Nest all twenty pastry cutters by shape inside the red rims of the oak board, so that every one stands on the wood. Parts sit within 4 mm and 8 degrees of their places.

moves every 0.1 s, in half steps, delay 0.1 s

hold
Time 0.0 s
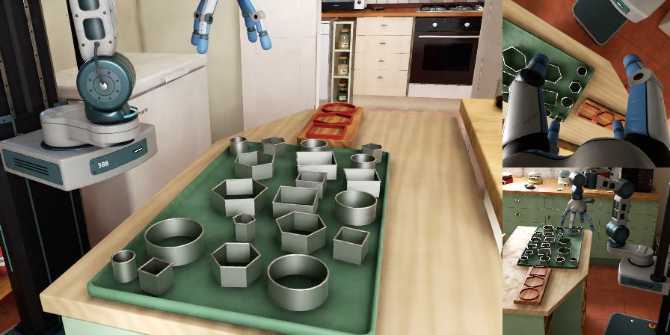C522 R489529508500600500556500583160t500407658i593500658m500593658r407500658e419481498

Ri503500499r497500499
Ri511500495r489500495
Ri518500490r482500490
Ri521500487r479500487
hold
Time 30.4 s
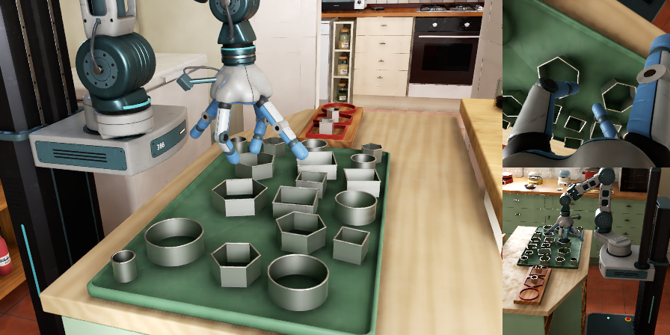C522 R492572446502600498566500575040t500470657i624500638m500530658r376500638e435468471

R430500385500530502500
R430500385500530502500
R432498386500530500500
R430498385500532500500
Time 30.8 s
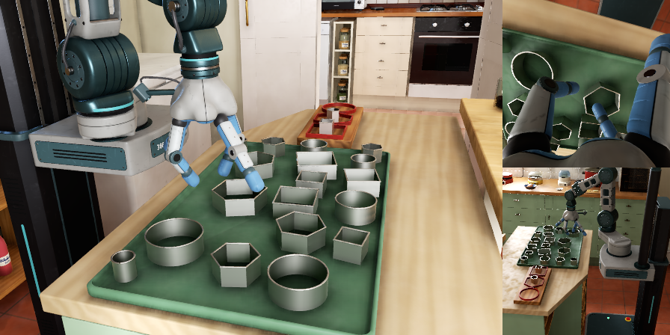C522 R477572421501600499581500559040t500470657i624500638m500530658r376500638e432468464

R430500387500532502500
R430500387500530502500
R434502393500528500500
R442508405498524500500
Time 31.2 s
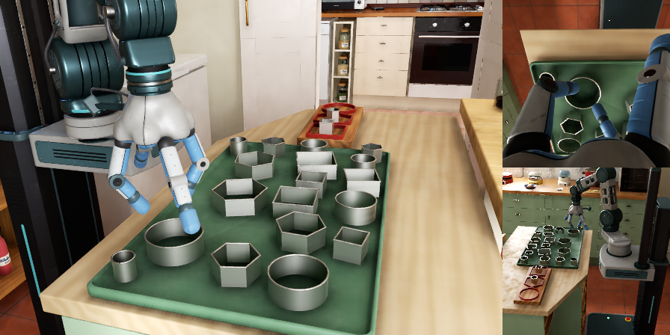C522 R462572398500600500592500539040t500470657i624500638m500530658r376500638e431471452

R455514427498520501500
R472520449498514501500
R483522469498508500500
R490518483498504500500
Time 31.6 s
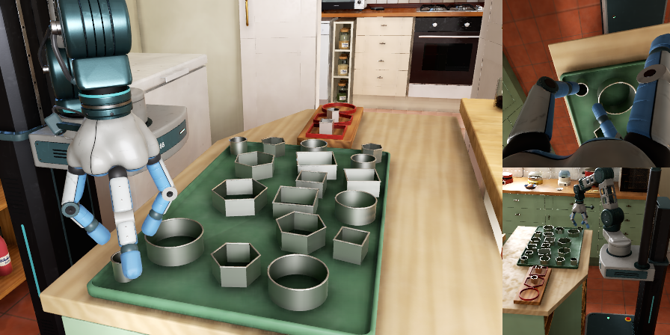C522 R455576386500600500596500529040t500470657i624500638m500530658r376500638e431474443

R496510493
hold
hold
hold
R500516500500502500500
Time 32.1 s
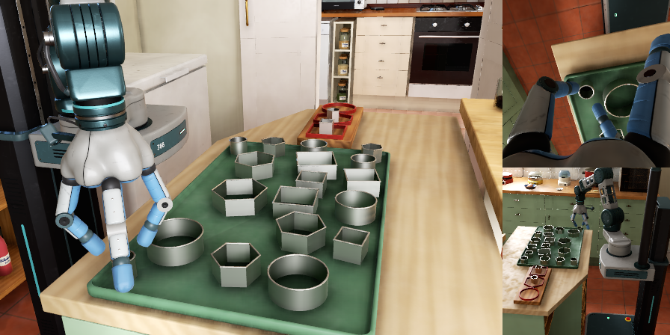C522 R454578385500600500596500528040t500470657i624500638m500530658r376500638e431474442

R500530500
R500532502
R500524502
R500512502
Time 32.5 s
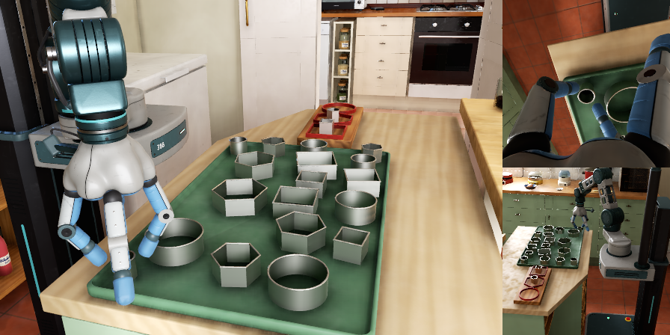C522 R454583385500600500596500527040t500470657i624500638m500530658r376500638e432476439

R500504500
hold
hold
Rt500505500m500495500
hold
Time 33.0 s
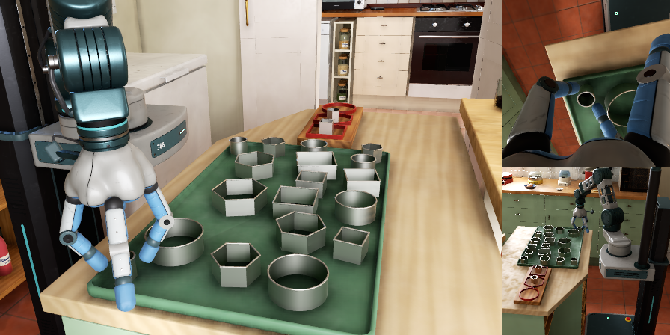C522 R454584385500600500596500527038t500471657i624500638m500529658r376500638e432476439

Rt500505500m500495500
Rt500505500m500495500
Rt500502500m500494500
Rt500502499i499500501m500495498
Rt500505497i497500503m500491495r503500502
Rt500508496i493500506m500488493r507500506
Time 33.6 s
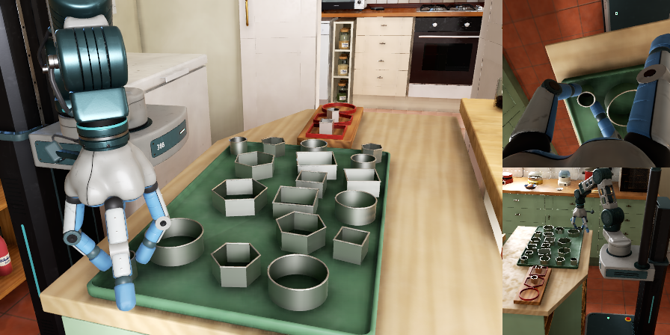C522 R454584385500600500596500528029t500476658i624500638m500524658r376500638e432476439

R500490500i493500506
R500470500t500508497i493500506m500488495r507500505
R501450504i493500505r507500505
R504440509i493500505r507500505
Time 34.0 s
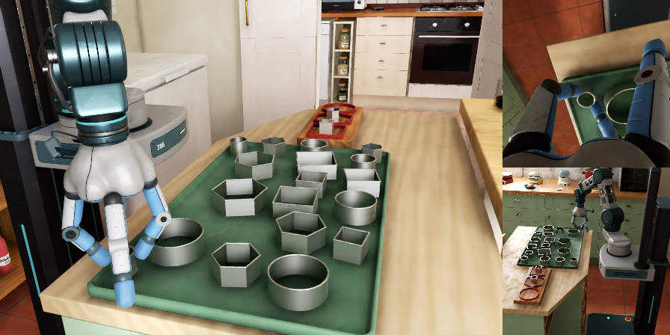C522 R454580385500600499596500527028t500477657i616500645m500523657r384500645e431474442

R516446527i493500505r507500505
R531458549502500500500i493500505r507500505
R545472575i493500504r507500504
R558488597i497500502r507500504e499484560
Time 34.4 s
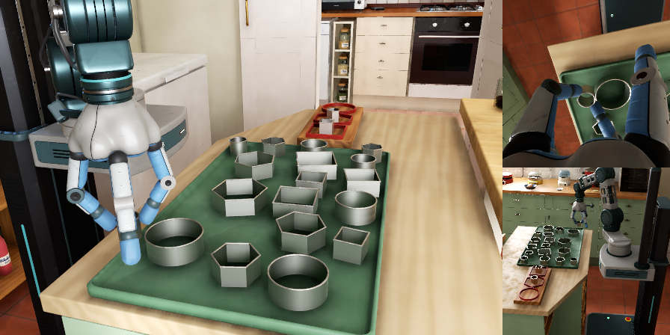C522 R459569392500600500596500527028t500477657i608500651m500523657r393500651e431470452

R563498611
R564500613i498500501r506500503
R567500612i499500500
R567502612
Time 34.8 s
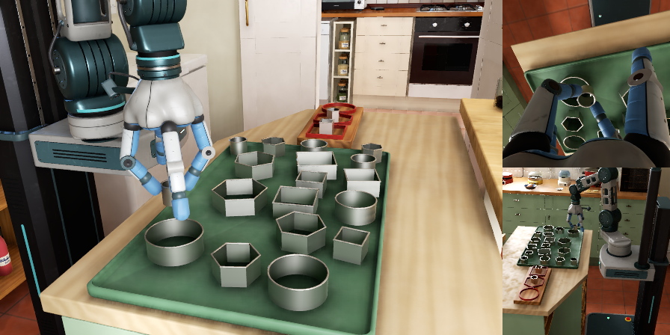C522 R472569415500600499596500527028t500477657i604500653m500523657r400500655e431468465

R565502611i498500501r502500501
R564500613i496500502
R566500614
R566500614
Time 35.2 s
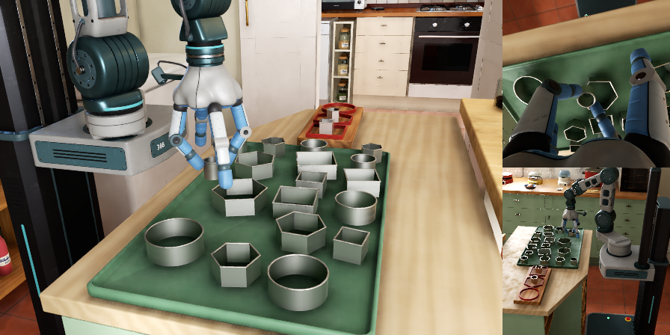C522 R485569439500600499596500527028t500477657i602500654m500523657r402500656e433468474

R567500612i497500501
R565500611
R565502611
R565500611
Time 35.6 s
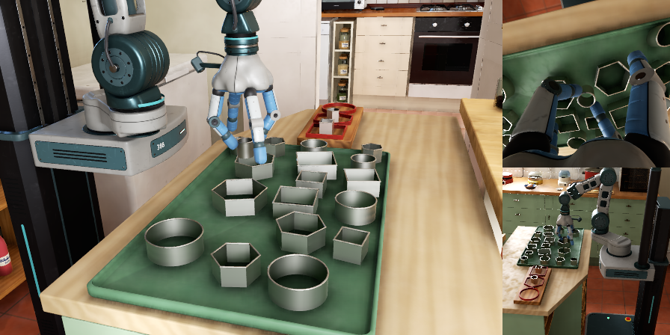C522 R499569463500600499596501527028t500477657i599500655m500523657r402500656e439468478

R567500612
R564500613
R565500611
R565500611
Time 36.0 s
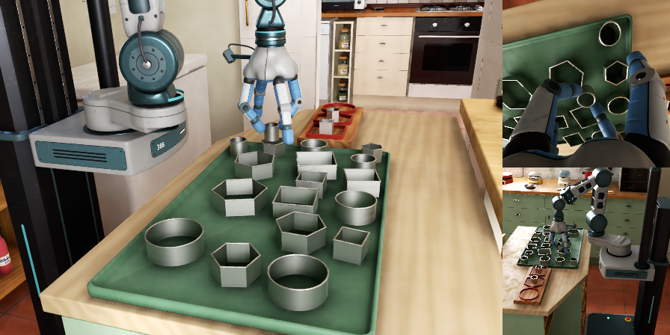C522 R513569487499600499596501527028t500477657i598500655m500523657r402500656e453468484

R565500611
R565500611
R565500611
R565500611
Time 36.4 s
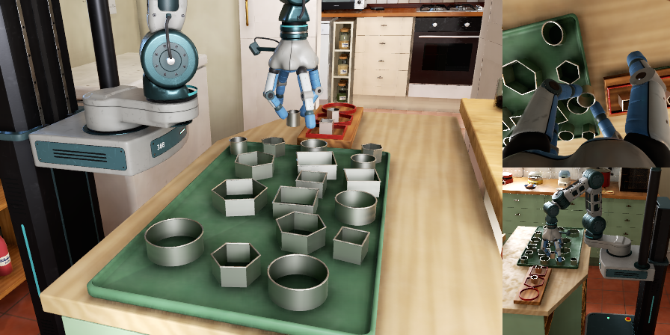C522 R527569511499600499596501527028t500477657i598500655m500523657r402500656e469469496

R565500611e572514558
R565500611
R563500609
R565502611
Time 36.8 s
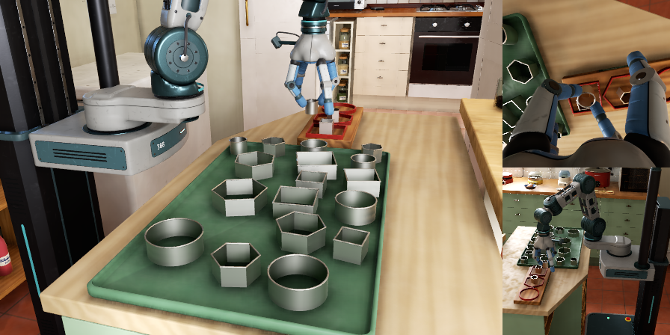C522 R541569535499600499596501527028t500477657i598500655m500523657r402500656e484473510

R565502611
R565500611
R562500605
R555502592
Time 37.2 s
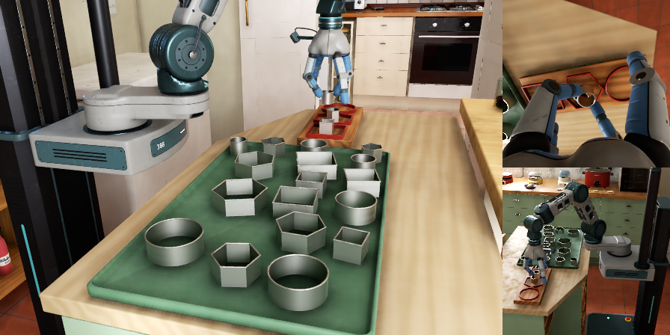C522 R554569559499600499596501527028t500477657i598500655m500523657r402500656e497481527

R542504571
R529506549
R519506530
R511504515
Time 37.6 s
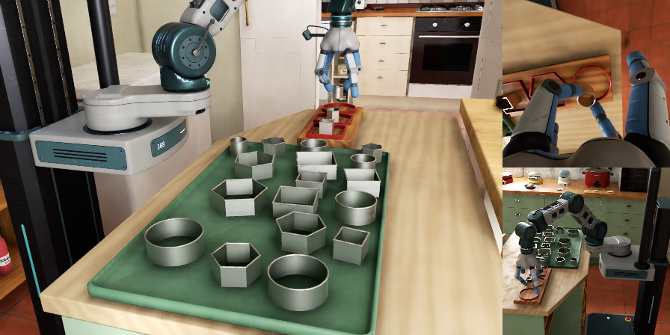C522 R562570573499600499596501528028t500477657i598500655m500523657r402500656e503488537

R505502505
hold
hold
hold
hold
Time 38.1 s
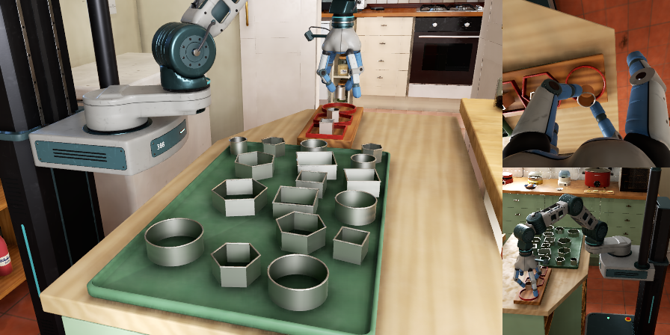C522 R563571574500600500596500527028t500477657i598500655m500523657r402500656e504488537

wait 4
R500508498
R499520496
R499534496
R499540498
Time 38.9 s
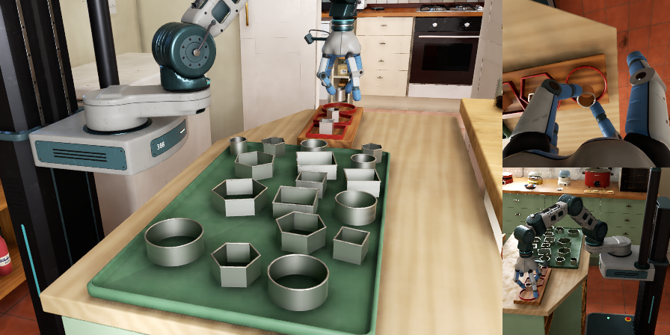C522 R563575573500600500596500528028t500477657i598500655m500523657r402500656e504489537

R500534500
R500522500
hold
R500502500
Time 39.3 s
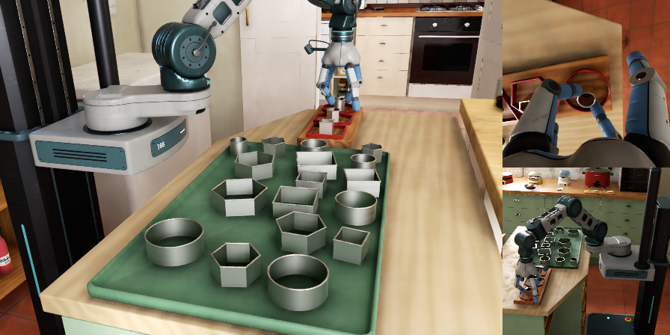C522 R563580573500600500596500527028t500477657i598500655m500523657r402500656e506490538

R500500500
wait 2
Rt500504499m500493498
Rt500499500m500499500
Rt500498500m500502500
Rt500496500m500504500
Rt500490500i507500496m500510500r492500496
Ri514500492r485500491
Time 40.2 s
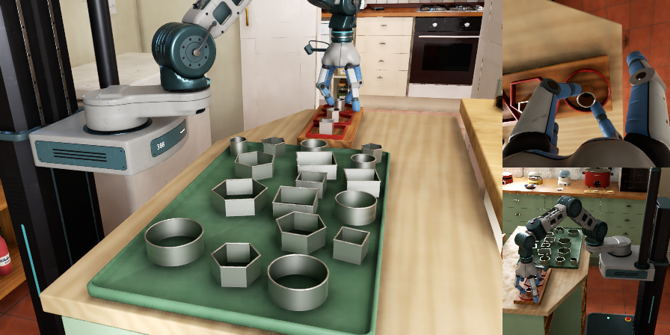C522 R563580573500600500596500527034t500473657i598500655m500527658r402500656e506490538

Ri515500491r483500490
Ri513500491r486500490
Ri511500492r488500490
Ri508500494r492500493
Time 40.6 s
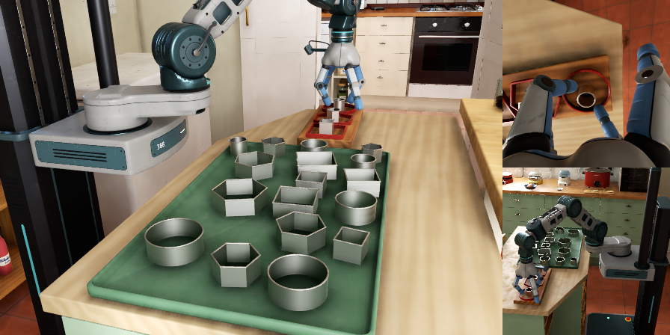C522 R563580573500600500596500527050t500465657i615500645m500534658r383500645e506490538

R500490500i506500496r494500495
R500472500i505500496
R492462492
R477468478
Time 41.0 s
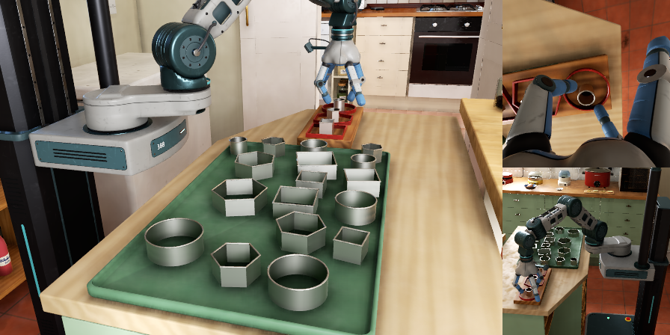C522 R563577573500600500596500528050t500465657i623500639m500535658r377500639e504488537

R457478456
R436490436
R419496422
R410498415
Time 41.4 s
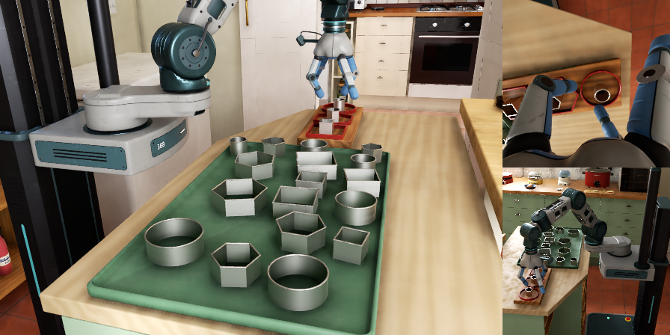C522 R552573563501600500596499527050t500465657i624500638m500535658r376500639e494478525

R409498413
R409500411
R409500411
R407500410
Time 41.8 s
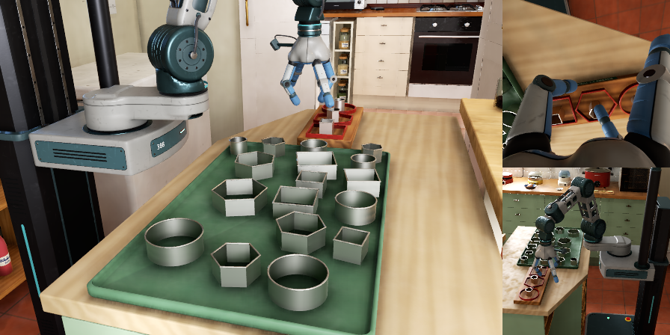C522 R533573544501600500596499527050t500465657i624500638m500535658r376500639e477470509

R407498410
R409498411
R409500411e417496413
R409500413e419502403
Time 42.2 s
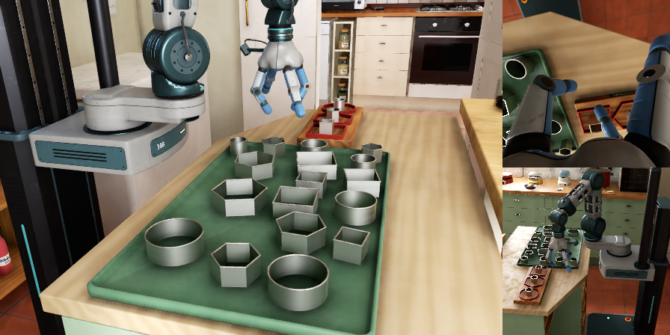C522 R514573525501600500596499528050t500465657i624500638m500535658r376500639e459468492

R414502416e424502410
R424506427e434502427
R440514443e453500449
R457520460e474498473
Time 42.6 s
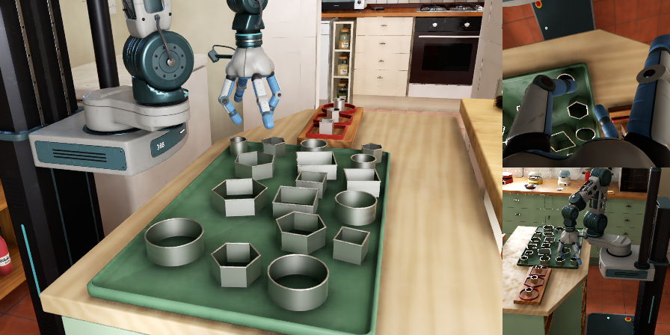C522 R497574509501600500596499527050t500465657i624500638m500535658r376500639e444468476

R473522475e490498489
R486518488
R495510495
R499504498
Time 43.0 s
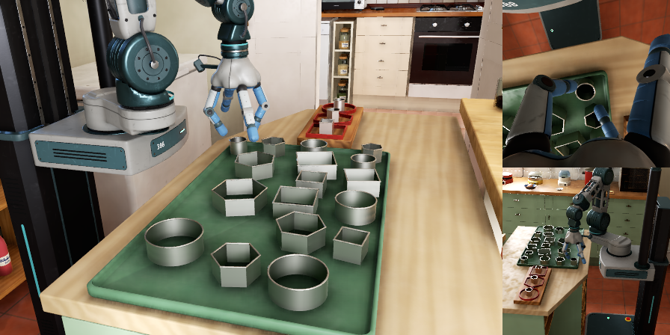C522 R491578504500600500596500528050t500465657i624500638m500535658r376500638e443468474

hold
hold
hold
R500514500
R500528500
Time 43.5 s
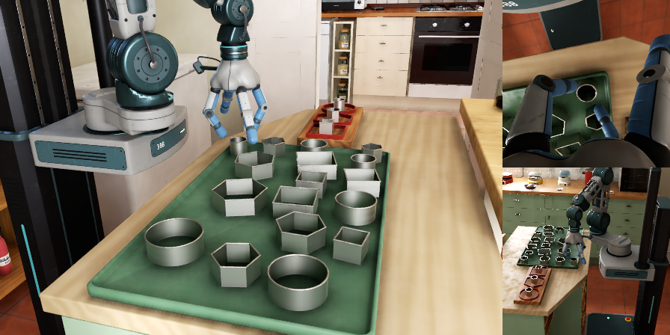C522 R491578504500600500596500527050t500465657i624500638m500535658r376500638e444468475

R502530500
R500522500
R500510500
hold
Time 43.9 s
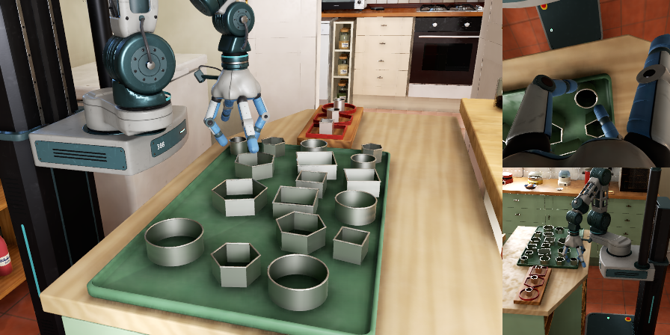C522 R491584504500600500596500527050t500465657i624500638m500535658r376500638e448468477

hold
R500500500t500505500m500494499
hold
Rt500505500m500494500
Rt500505500m500495500
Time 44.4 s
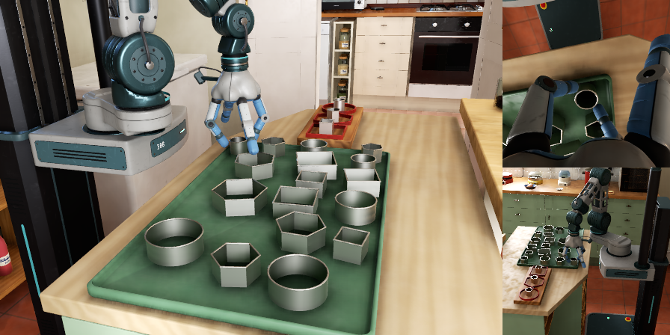C522 R491584504500600500596500527042t500470657i624500638m500530657r376500638e448468477

Rt500505500m500495500
Rt500501499m500497498
Rt500504498i498500502m500492497r502500502
Rt500507496i494500505m500487494r506500505
R500490500i493500506m500488495r507500506
R500470500t500508497i493500506m500488495r507500506
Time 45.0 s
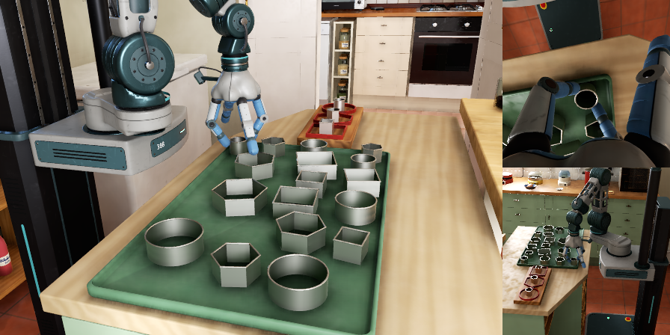C522 R491584504500600500596500527037t500472657i620500641m500528657r380500642e447468477

R501452502i493500505r507500505
R507442506i493500505r507500505
R520446519i493500505r507500505
R540458537i493500505r507500505
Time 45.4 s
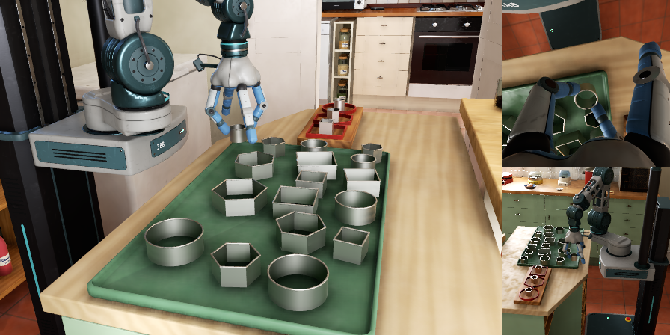C522 R492574505500600500596500527036t500472657i612500648m500527657r388500648e442468473

R560474557i493500505r507500504
R576490573i496500503r503500502e578506551
R584498583i499500500r502500501e588514560
R584502583i503500498r503500501
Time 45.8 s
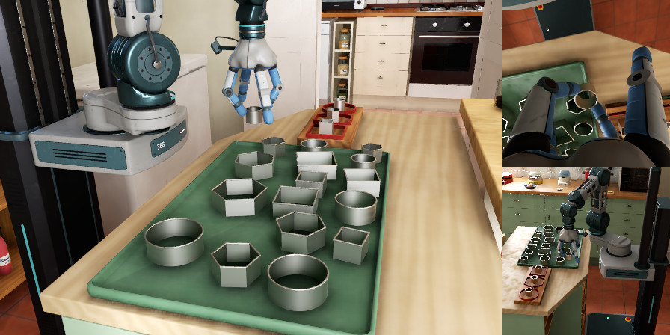C522 R506569518499600500596501527036t500472657i605500653m500527657r395500652e457469484

R588502584r502500501
R588502584i503500498r503500501
R586500584r504500502
R586500584
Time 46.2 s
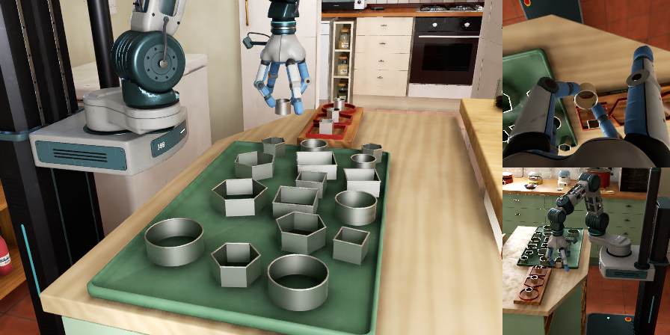C522 R524569535499600499596501527036t500472657i608500651m500527657r398500654e474474498

R586500584r504500502
R586500584
R586500584
R588502584
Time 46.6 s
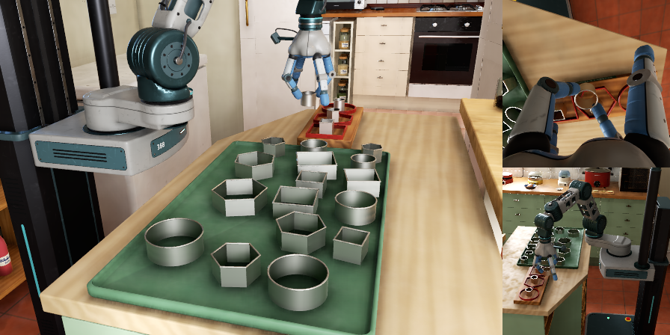C522 R542569553499600499596501527036t500472657i609500650m500527657r402500656e490482514

R581502578
R571502570
R557504554
R540506537
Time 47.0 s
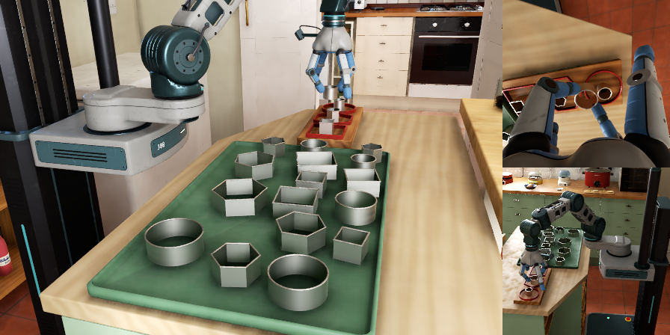C522 R558569569499600499596501527036t500472657i609500650m500527657r402500656e503491528

R525506523
R514504512
R507502506
hold
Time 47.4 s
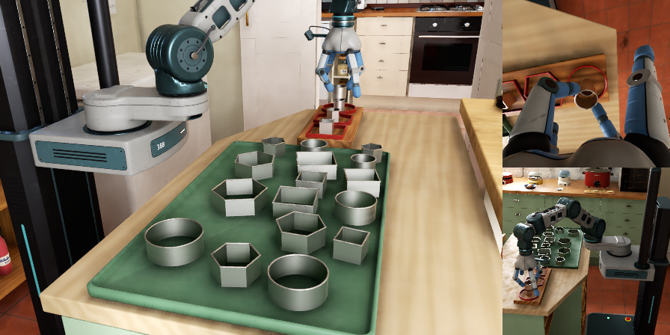C522 R563571573499600500596501528036t500472657i609500650m500527657r402500656e506494532

R500500500
hold
hold
hold
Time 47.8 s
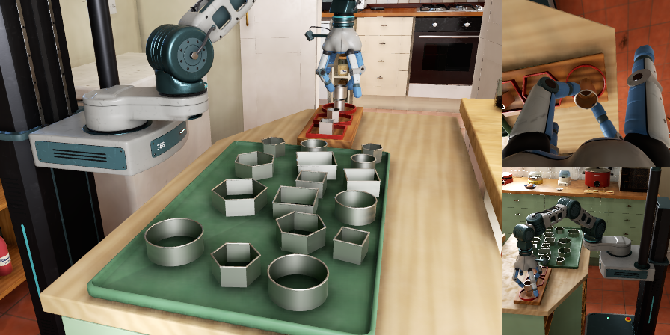C522 R563571573500600500596500527036t500472657i609500650m500527657r402500656e505494532

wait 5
R498502500
R498508500
R498518500
R498526500e503514497
R500532500
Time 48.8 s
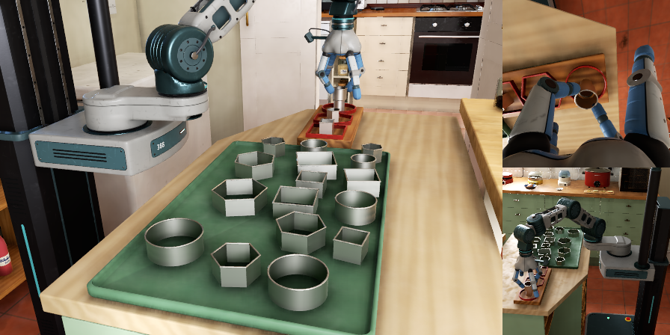C522 R563573573500600500596500527036t500472657i609500650m500527657r402500656e506496532

R500534500
R498528500
R500516500
R500506500
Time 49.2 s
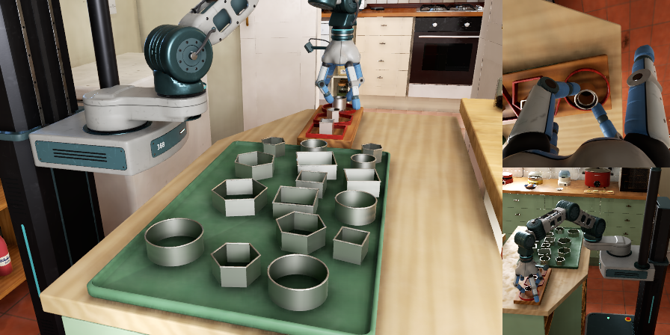C522 R563580573500600500596500527036t500472657i609500650m500527657r402500656e507498532

R500502500
hold
hold
hold
Rt500503499m500494498
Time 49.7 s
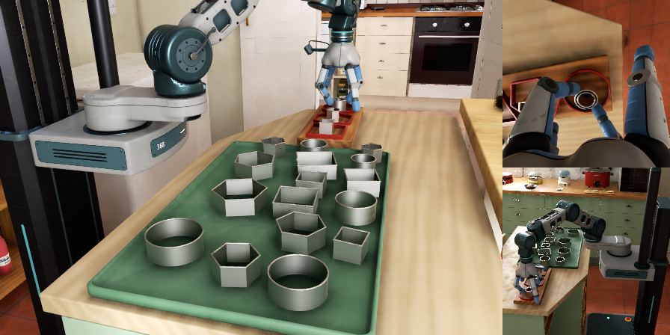C522 R563580573500600500596500527037t500472657i609500650m500528657r402500656e507498532

Rt500499500m500499500
Rt500498500m500502500
Rt500496500m500504500
Rt500491500i504500497m500510500r493500496
Ri507500495m500510500r485500491
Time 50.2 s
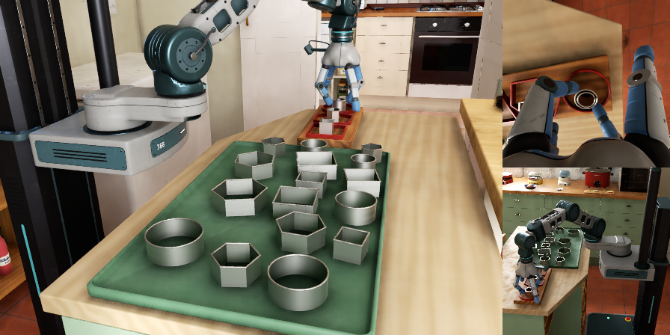C522 R563580573500600500596500527047t500466657i610500650m500532657r401500655e507498532

Rm500507500r483500489
Ri506500495r483500488
R500490500i506500495r487500491
R500474500i506500495r491500493
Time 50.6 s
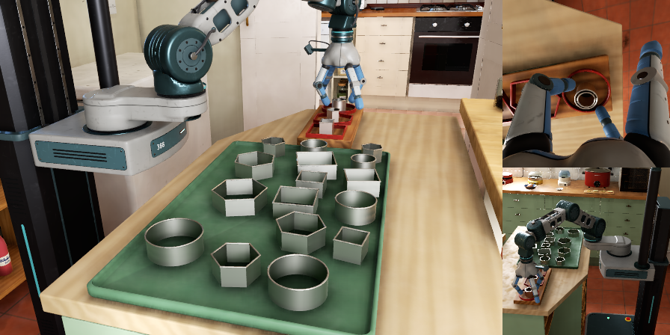C522 R563580573500600500596500527059t500461657i617500644m500539657r381500642e507498532

R499464487i506500495
R496466466i505500496
R494478434
R494488403
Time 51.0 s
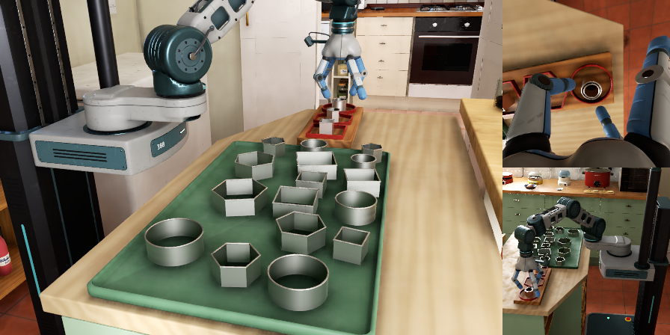C522 R563573566500600500596500527059t500461657i623500639m500539657r376500638e504493526

R491496382
R490498369
R491500366
R491500366
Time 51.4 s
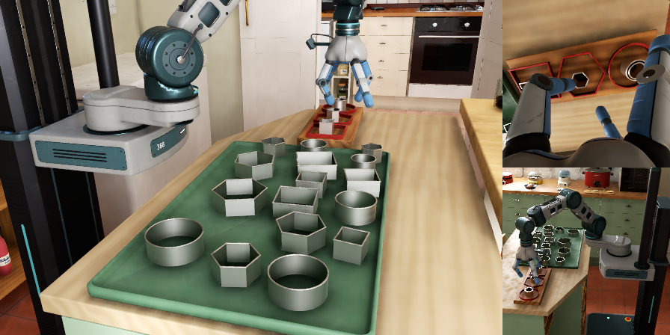C522 R561573540500600500596500528059t500461657i624500639m500539657r376500638e499486509

R489500365e473486421
R488498367e472490423
R489498365
R491500366
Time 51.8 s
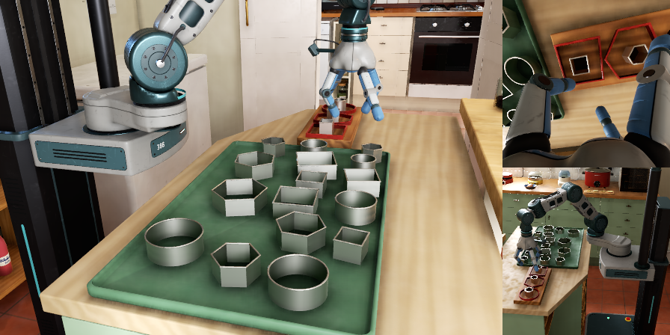C522 R558572511500600500596500528059t500461657i624500639m500539657r376500638e493483492

R491502366
R491498366
R491502374
R491508390
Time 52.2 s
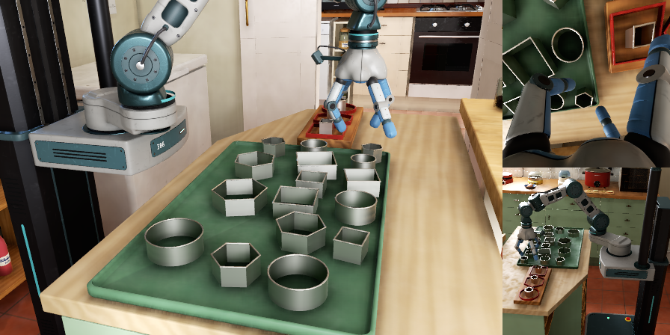C522 R557573483500600500596500528059t500461657i624500639m500539657r376500638e489482479

R493516414
R495520439
R497520462
R499518481
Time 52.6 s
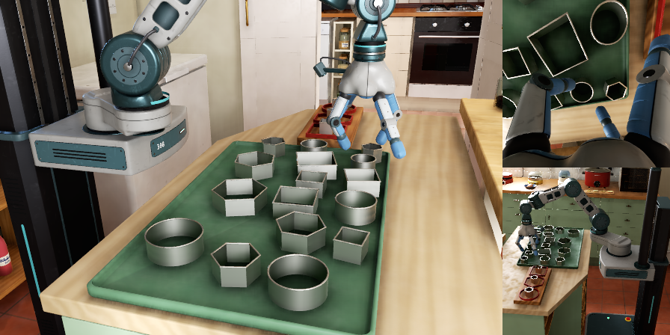C522 R555577469500600500596500528059t500461657i624500639m500539657r376500638e489484473

R500512492
hold
hold
hold
R500516500
